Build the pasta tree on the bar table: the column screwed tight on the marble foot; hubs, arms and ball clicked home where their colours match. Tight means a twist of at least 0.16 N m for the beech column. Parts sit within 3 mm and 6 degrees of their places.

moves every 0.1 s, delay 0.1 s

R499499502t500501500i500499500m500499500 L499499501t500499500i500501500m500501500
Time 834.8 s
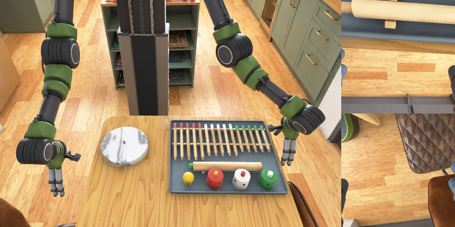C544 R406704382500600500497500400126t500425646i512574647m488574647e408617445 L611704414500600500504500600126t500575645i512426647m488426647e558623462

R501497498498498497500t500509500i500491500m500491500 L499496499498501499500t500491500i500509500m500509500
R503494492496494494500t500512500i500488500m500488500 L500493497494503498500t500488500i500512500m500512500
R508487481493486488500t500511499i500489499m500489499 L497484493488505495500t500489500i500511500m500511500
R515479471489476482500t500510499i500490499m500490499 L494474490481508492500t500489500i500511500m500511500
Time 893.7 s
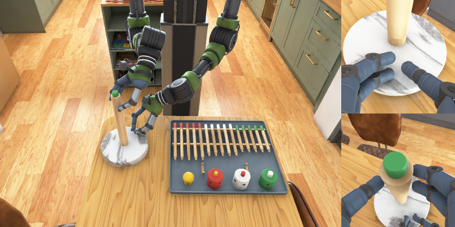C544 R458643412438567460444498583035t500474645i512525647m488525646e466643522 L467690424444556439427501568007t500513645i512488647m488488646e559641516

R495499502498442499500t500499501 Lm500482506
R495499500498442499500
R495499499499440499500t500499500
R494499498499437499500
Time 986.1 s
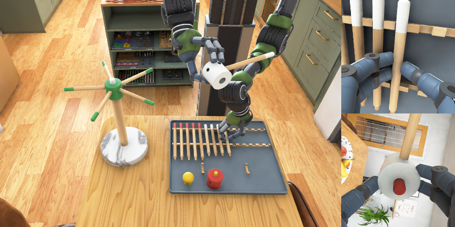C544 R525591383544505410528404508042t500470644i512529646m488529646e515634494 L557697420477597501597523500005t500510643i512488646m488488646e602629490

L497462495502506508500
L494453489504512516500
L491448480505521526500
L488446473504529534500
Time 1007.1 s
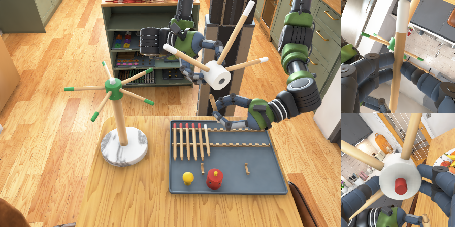C544 R525591384544505410422552465042t500472644i512531647m488531647e510637501 L535629387407517531475532409005t500511644i512488645m488488645e614618470

R501499501 L499487497
hold
hold
hold
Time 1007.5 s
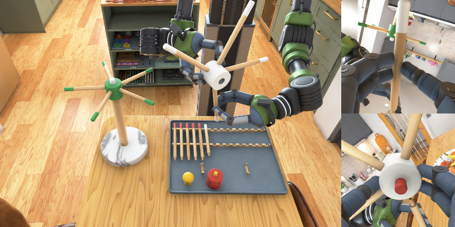C544 R525591383544505410422552465042t500472644i512531647m488531647e510637501 L534623384405513529475522406005t500511644i512488645m488488645e614617469

hold
hold
L501498502
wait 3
L500496501499500500500
L499493501
L499489500
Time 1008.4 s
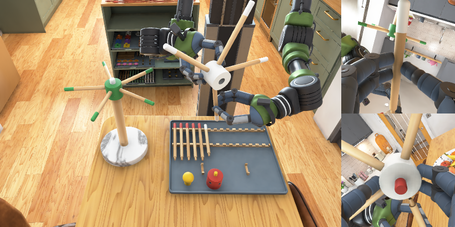C544 R525591383544505410422552465042t500472644i512531647m488531646e510637501 L534622384405513528475522406005t500511644i512488645m488488645e614617469

L499488500
L499486499
L498486499
R502502502 L498485499
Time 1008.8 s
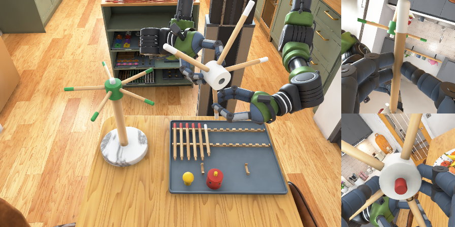C544 R525591383544505410422552465042t500472644i512531647m488531647e510637501 L533619384405513528475521406005t500511644i512488645m488488645e614616468

R502505503 L499486500
R503507503 L499489500i500523488m500523488
R503507503 L499489500
R503507502
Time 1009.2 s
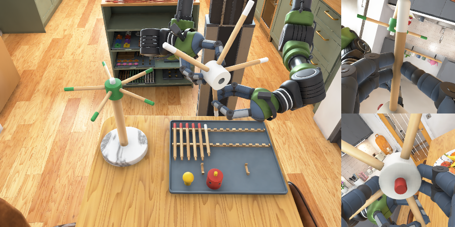C544 R525591384543504410422551465042t500471644i512531647m488531646e511637502 L532616383405514528475522406005t500511644i512488645m488488645e614615467

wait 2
L500491500t500474484i500521490m500521490
R502502501 L501494501
R501498501 L501498502
R501496500 L501500502
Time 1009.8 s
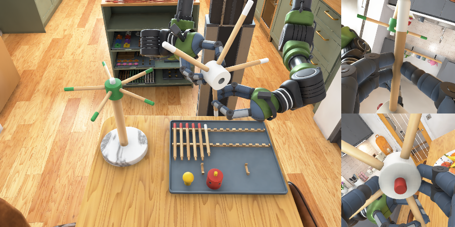C544 R525592384543504410422551465042t500471644i512531647m488530646e511637502 L532616383405514529475522406005t500510644i512488645m488488645e613615467

L501502502
R501497501
hold
hold
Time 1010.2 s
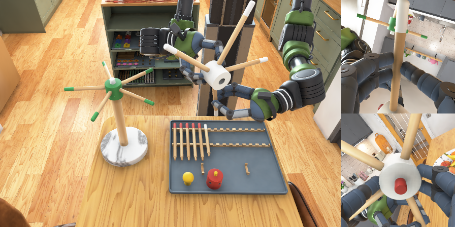C544 R525591383544505410422552465042t500472644i512531647m488531646e510637501 L532616383405513528475521406005t500510643i512488645m488488645e614615467

R501498502 L502500502t500480490i500517493m500516493
R501499502 L502499502t500493497i500506498m500506498
Lt500501500i500499500m500499500
L503499501t500502500i500498500m500498500
L507499500
L512498499
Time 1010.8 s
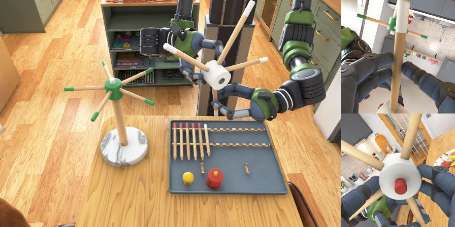C544 R525591384544505410422551465042t500472644i512531647m488531646e510637501 L533616383405513528475521406010t500513644i512486646m488486646e614615467

L515498498
L517500499502500499500t500503502i500499501m500499501
L522510501508500495500t500500501i500501500m500501500
L527522506516500490500t500503501i500499500m500499500
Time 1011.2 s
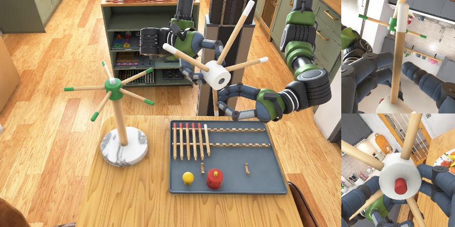C544 R525591383544505410422552465042t500472644i512531647m488531646e510637501 L537616382405513528475522406011t500513644i512485646m488485646e615615467

L527540514526499482500t500501500i500501500m500500501
L523554522534498475500i500500501m500500501
L514563530540495468500
L505566534541492463500
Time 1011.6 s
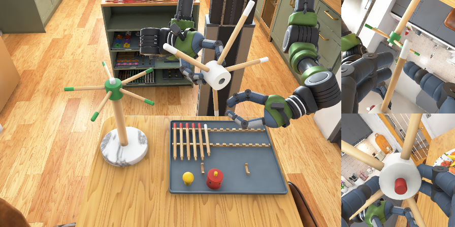C544 R525591383544505410422552465042t500472644i512531647m488531646e510637501 L545627385408521532481548414013t500515645i512485646m488485647e618616467

L497566537540487460500
L492565538537482458500
L488564538532477456500
L487562538526474455500
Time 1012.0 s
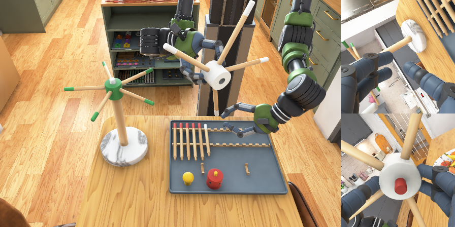C544 R525591383544505410422552465042t500472644i512531647m488531646e510637501 L545650397417543536519582446013t500515645i512485647m488485647e613618470

L486560539517472453500
R501499502500500499500 L485558540509471452500
R501499502502500495500 L485553540499471453500
R501499502505501490500 L487548538491473456500
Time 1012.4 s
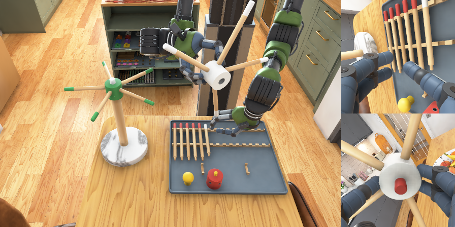C544 R525591383544505410422552465042t500472644i512531647m488531646e510637501 L541671409438574527571567480013t500515645i512486647m488486647e603619475

R501498501510501480500 L491536531487479464500
R502498501514502472500 L494525523487486474500
R502499501517502465500 L498513513491493485500
R503499501519503461500
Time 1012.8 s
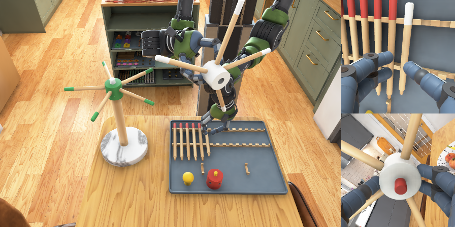C544 R525591384544505410433568471042t500472644i512531647m488531646e512638503 L538686419472596504596528497013t500515645i512486647m488486647e592620484

R503499501520503459500
R502499501520503458500
R501499502519502460500
R501500502518502462500
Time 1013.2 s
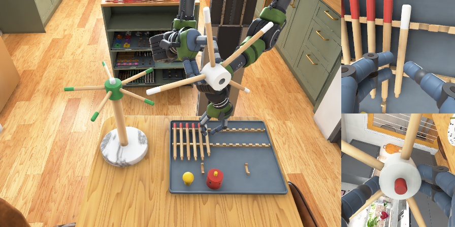C544 R525591383544506410470595492042t500472644i512531647m488531646e515640509 L538687420478597500597522499013t500515645i512486647m488486647e590620485

R501499502514502469500
R502498502510502477500
R501498502506502487500
L501499501
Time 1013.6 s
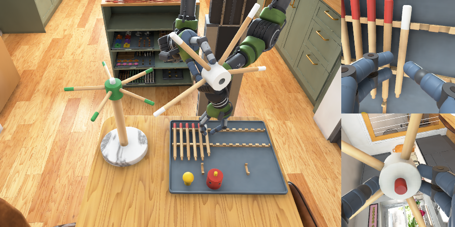C544 R525591383544505410508599510042t500472644i512531647m488531646e517641513 L538687420478597500597522499013t500515645i512486647m488486647e590620485

hold
hold
hold
L501506501500499500500
L501514501
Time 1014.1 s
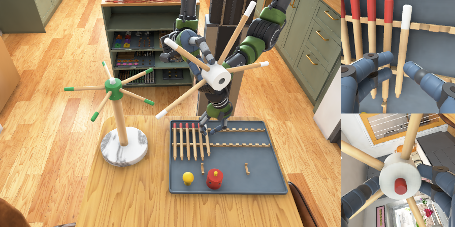C544 R525591383543505410514598512042t500472644i512531647m488531646e518642513 L538687420478597500597522499013t500515645i512486647m488486647e590620485

L501521501
L500522501
L501519501
L501515501t500497501i500505500m500505500
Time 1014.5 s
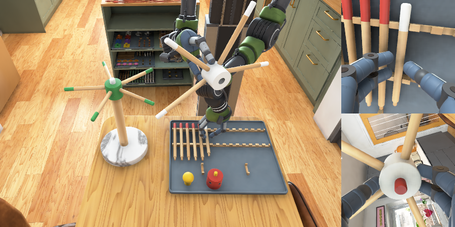C544 R525591383543505410513598512042t500472644i512531647m488531646e518642513 L538693420478597500597522500013t500515645i512486647m488486647e589618484

L501511501t500496501i500506500m500506500
L501508501t500495500i500501500m500501500
Lt500490495i500508496m500508496
L501507502t500480489i500518491m500518491
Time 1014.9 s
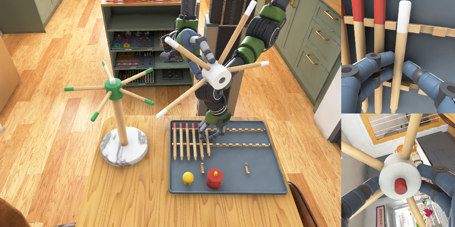C544 R525591384543505410513598512042t500472644i512531647m488531646e518641513 L538696420478597500597522500008t500513646i512488647m488488647e588617483

L500504502t500473483i500525487m500525487
L501499502
L501489502t500475485
L500478501501501502500
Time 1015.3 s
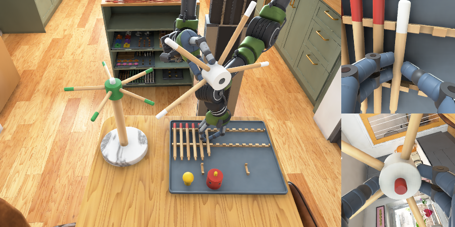C544 R525591383543505410513598512042t500472644i512531647m488531646e518642513 L538697420477597500597523500005t500511644i512489646m488489646e588617483

L499467496503504507500
L499462491505509514500
L498460483507516525500
L498460475506522534500
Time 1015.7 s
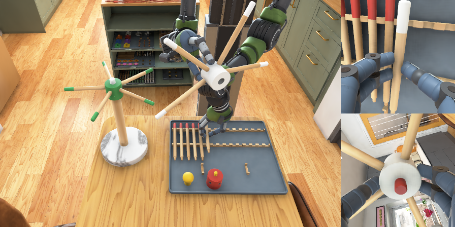C544 R525591384543505410513598512042t500472644i512531647m488531646e517642513 L537688419471596504596529497005t500511644i512489646m488489646e591619484

L498460470502526541500
L498459468496528544500
L498456468488529545500
L499452469481528543500
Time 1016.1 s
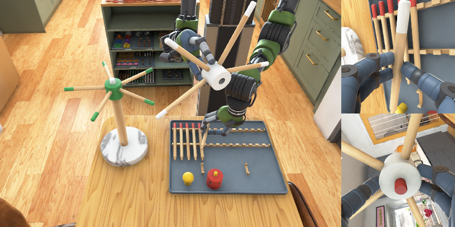C544 R525591383543505410513598512042t500472644i512531647m488531646e517642513 L534675410438576520572565475005t500511644i512489646m488489646e600620478

L500449470473526541500
L501446470467524538500
L501445470462520536500
L502442470459516534500
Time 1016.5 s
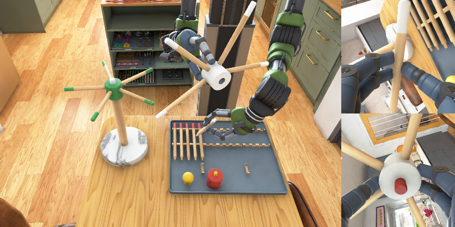C544 R525591384543505410513598512042t500472644i512531647m488531646e518642514 L533658400417548529524577441005t500511644i512489646m488489646e608621475

L502441470457511532500
L503440471457505531500
L503443474462500526500
L503449479470497521500
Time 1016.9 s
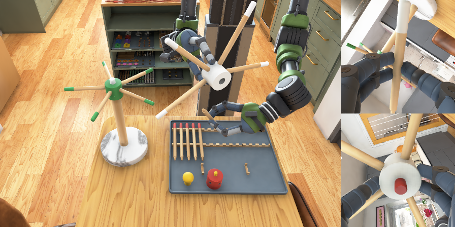C544 R525591383543505410513598512042t500472644i512531647m488531646e518642514 L533639389407527526488543410005t500511644i512489646m488489646e613621474

L502461486480497514500
L500474492
L500486497
L500493500499499502500
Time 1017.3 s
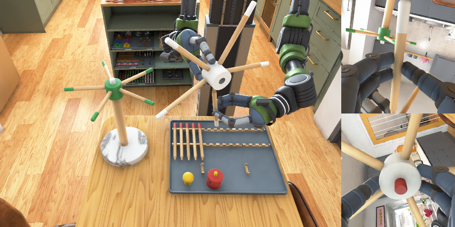C544 R525591384543505410513598512042t500472644i512531647m488531646e518642514 L534625383403515517485514402005t500511644i512489646m488489646e615622474

hold
Lt500476486i500525487
hold
hold
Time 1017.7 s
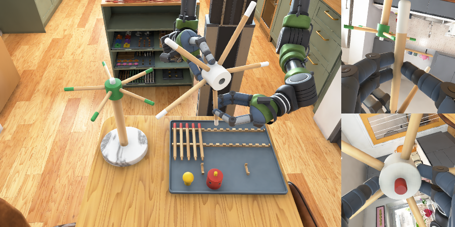C544 R525591383543505410513598512042t500472644i512531647m488531646e518642514 L533623383402514516485513402005t500511644i512489646m488489646e615622474

L499496502
L499493501
L498490501
L499488501
L499487500
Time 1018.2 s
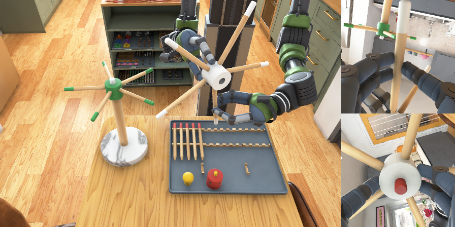C544 R525591383543505410513598512042t500472644i512531647m488531646e518642514 L533622383402514516485513402005t500511644i512489646m488489646e615621474

R501499502 L499486500
R502502502 L499485500
R502506502 L499485500
R503507502 L499488501
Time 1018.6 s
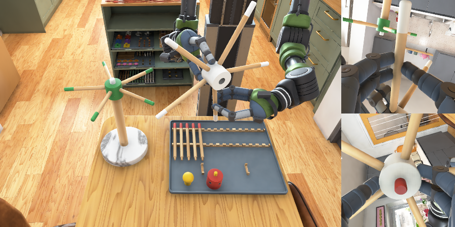C544 R525591384543505410513598512042t500472644i512531647m488531646e518642514 L532618382402514516485513402005t500511644i512489646m488489646e614620473

R503508502t500530488i500475492m500476493 L499489501
L499490501499500501500
Ri500479494m500480494
hold
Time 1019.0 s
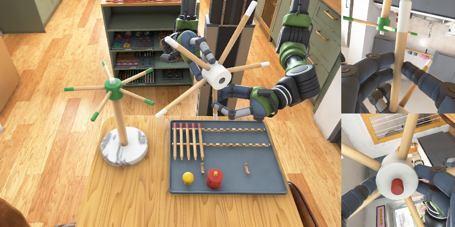C544 R525592384543504410514598511042t500468644i512527646m488527646e518642514 L532617382402515517485513402005t500511644i512489646m488489646e614620472

hold
R501501501 L500496501
R500497501 L501500501
R500495501 L501502501
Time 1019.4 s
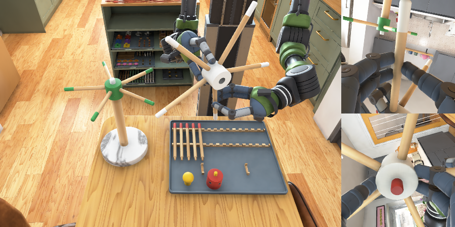C544 R525592384543504410513598511042t500468644i512527646m488527646e518642514 L532617382402514517485513402005t500511644i512489646m488489646e614620473

R500495501 L502503502
R501496501t500533487i500478493 L501503502t500476487m500525487
Ri500476492m500477493
hold
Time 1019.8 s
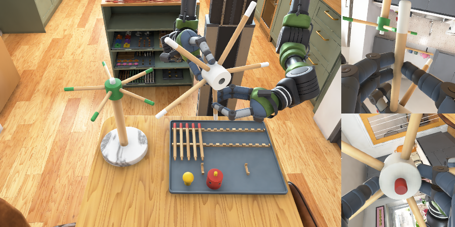C544 R525591383543505410513598512042t500472644i512531647m488531647e518642514 L532617382402513516485512402005t500511644i512489646m488489646e614620473

Rt500529488i500473491m500474492 L501501502
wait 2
R501499502 L501500502t500487494i500513494m500513494
Lt500500499i500501500m500501500
R501500502 L501499502t500501500i500499500m500499500
L503499502t500502500i500497500m500497500
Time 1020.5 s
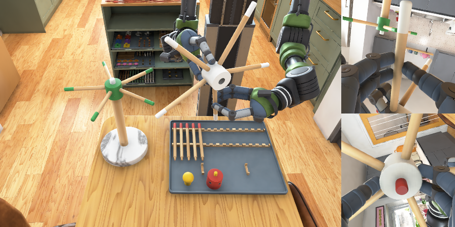C544 R525591383543505410513598512042t500472644i512532647m488531647e518642514 L532617382402514516485512402007t500513644i512489646m488489646e614620473

L507498501
L511498500t500501500
R501499501 L515497499i500499500
R500498501 L517497499i500498500m500498500
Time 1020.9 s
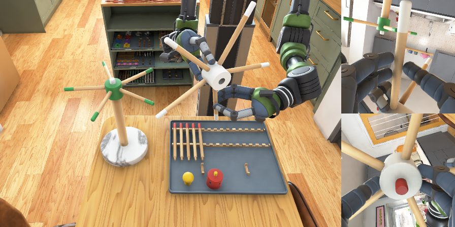C544 R525591384543505410513598512042t500472644i512532646m488531647e518642514 L534617382402514516485512402012t500515644i512486646m488486646e615621473

R493494501498500502500 L517497499t500502501i500498500
R482488501497501505500 L516497499i500498500m500498500
R464479502494502511500 L512497500t500502501
R447472503492503517500
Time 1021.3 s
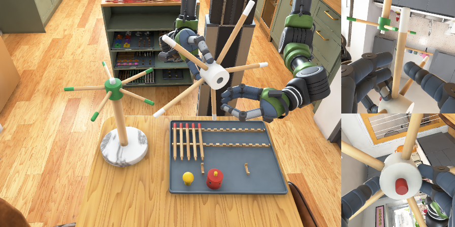C544 R523590383543505410512599511042t500472644i512532647m488531647e517641513 L539616381402514516485512402015t500516645i512484646m488484646e617621472

R434469506492503527500 Lt500501500
R426471510493503535500
R422476514499504541500 Lt500501500
R421483518505504544500
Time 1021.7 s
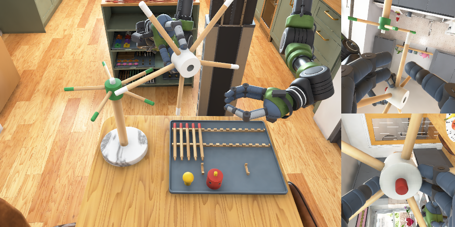C544 R504581385539508408485599502042t500472644i512532647m488531647e508638505 L541616381402514516485512402017t500517645i512484646m488484646e618621472

R421491522514505543500
R421497525521505539500
R421502527529506532500
R422505528536508525500
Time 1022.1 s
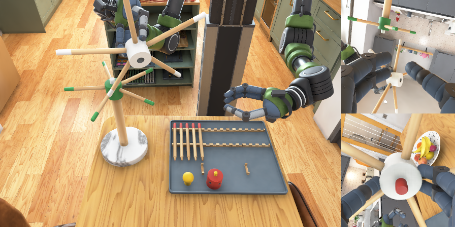C544 R477578391524534409441580514042t500472644i512532647m488531647e492630497 L540616381402514516485512402017t500518645i512484646m488484646e618621472

R422507529541512516500
R423508530544516509500
R423508532546521502500
R425508533545526497500
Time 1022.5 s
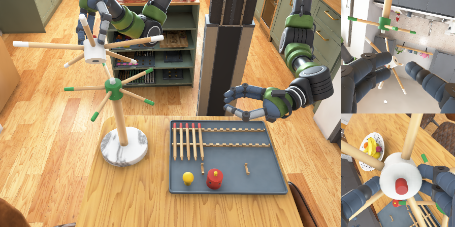C544 R450582400504572431430551550042t500472644i512532647m488531647e475616488 L540616381402514516485512402017t500518645i512484646m488484646e618621472

R428507534543530494500
R435507533539531493500
R449505529531527494500
R465503523523521495500
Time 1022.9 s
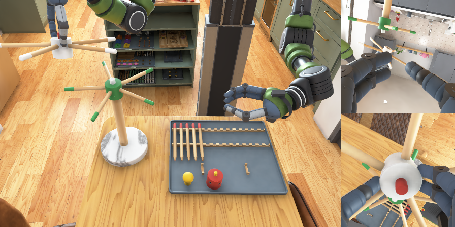C544 R425586412494597475454520586042t500472644i512532647m488531647e463599482 L540616381402514516485512402017t500518645i512484646m488484646e618621472

R481501514513513498500
hold
hold
hold
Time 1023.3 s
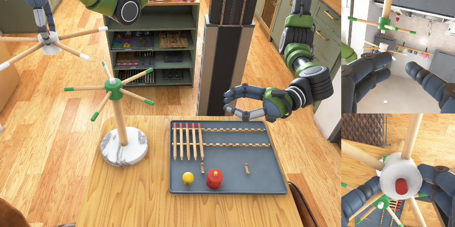C544 R415587418496600496472503596042t500472644i512531647m488531647e459591480 L540616381402514516485512402017t500518645i512484646m488484646e618621472

hold
hold
B501504500
B503514500
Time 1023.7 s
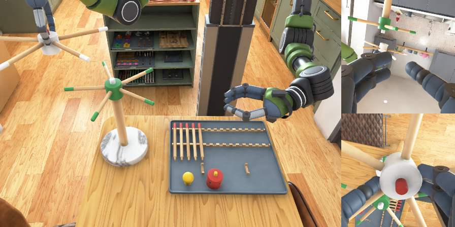C544 R415587418495600496472502596042t500472644i512531647m488531647e459591480 L540616381402514516485512402017t500518645i512484646m488484646e618621472

B507529500
B511543500
Rt500528489i500473492 B513553500
B514557500
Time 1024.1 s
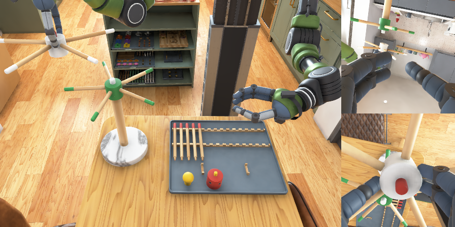C544 R423588416496600496472503596042t500472644i512532647m488531647e470592476 L549616379402514516485512402017t500518645i512484646m488484646e628621469

B513556501
B512550500
B509540500
B506525500
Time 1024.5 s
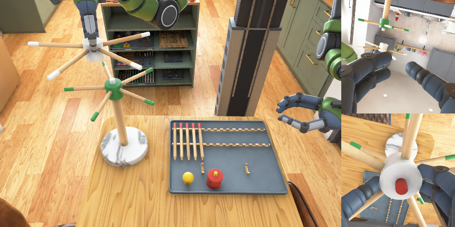C544 R451586408495600496472502596042t500472644i512531647m488531647e492591470 L576616371402513516485513402017t500518645i512484646m488484646e651621463

hold
hold
hold
hold
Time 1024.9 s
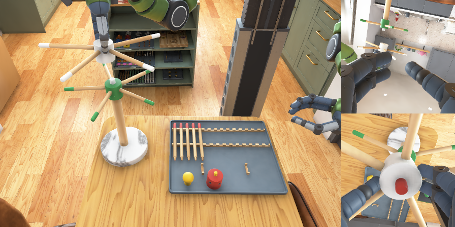C544 R455587407495600496472502596042t500472644i512531647m488531647e498591469 L581616370402514516485512402017t500518645i512484646m488484646e657621462

hold
hold
hold
hold
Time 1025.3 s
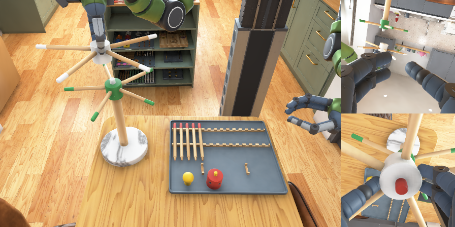C544 R454587407496600496472502596042t500472644i512531647m488531647e498591469 L580616370402514516485512402017t500518645i512484646m488484646e657621462

hold
hold
hold
hold
